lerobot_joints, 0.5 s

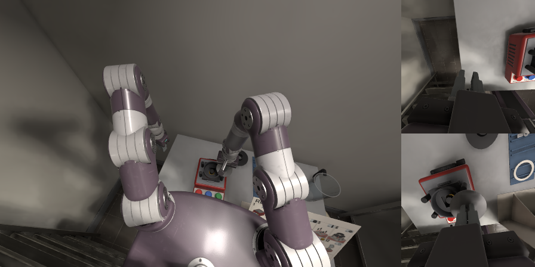R joints -31 56 -14 129 -1 9 32, 357 -12 230, 1 0 -100, 0 -100 0, 7. L joints 26 42 5 120 -1 13 -39, 368 339 252, 0 0 -100, -24 -97 0, 17. Torso joints 906. Base. Camera 14 20 973, 57 16 -81, 28 -96 0
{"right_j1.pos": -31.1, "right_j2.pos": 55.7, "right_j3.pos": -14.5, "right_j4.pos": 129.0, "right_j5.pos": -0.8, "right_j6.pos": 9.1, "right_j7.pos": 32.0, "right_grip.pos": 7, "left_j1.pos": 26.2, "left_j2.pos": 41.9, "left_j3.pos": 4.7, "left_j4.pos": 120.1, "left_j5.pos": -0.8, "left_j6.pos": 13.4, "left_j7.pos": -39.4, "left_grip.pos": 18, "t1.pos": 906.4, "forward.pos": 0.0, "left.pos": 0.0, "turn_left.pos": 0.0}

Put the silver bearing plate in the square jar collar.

{"right_j1.pos": -39.1, "right_j2.pos": 59.1, "right_j3.pos": -15.1, "right_j4.pos": 120.8, "right_j5.pos": -0.6, "right_j6.pos": 14.5, "right_j7.pos": 34.2, "right_grip.pos": 0, "left_j1.pos": 26.1, "left_j2.pos": 41.9, "left_j3.pos": 4.8, "left_j4.pos": 120.1, "left_j5.pos": -0.8, "left_j6.pos": 13.2, "left_j7.pos": -39.3, "left_grip.pos": 18, "t1.pos": 906.7, "forward.pos": 0.0, "left.pos": 0.0, "turn_left.pos": 0.0}
